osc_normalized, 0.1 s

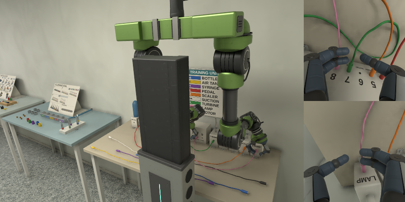R 451 -279 66, 0 2 -100, 5 100 2, 22, tips 0 -20 130, 12 19 130, -12 19 131. L 417 172 65, 1 -1 -100, -27 96 -1, 22, tips 0 20 129, 12 -19 130, -12 -18 131. Base. Camera -799 -516 866, 72 60 -33, 62 -78 -8

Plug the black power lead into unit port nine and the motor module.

[-0.057, -0.027, -0.003, 0.008, 0.000, -0.114, 0.65, 0.000, 0.000, 0.000, 0.000, 0.000, 0.000, 0.000, 0.000, 0.000, -0.056, 0.054, -0.003, -0.016, -0.013, 0.100, 0.65, 0.000, 0.000, 0.000, 0.000, 0.000, 0.000, 0.000, 0.000, 0.000, 0.000, 0.000, 0.000]
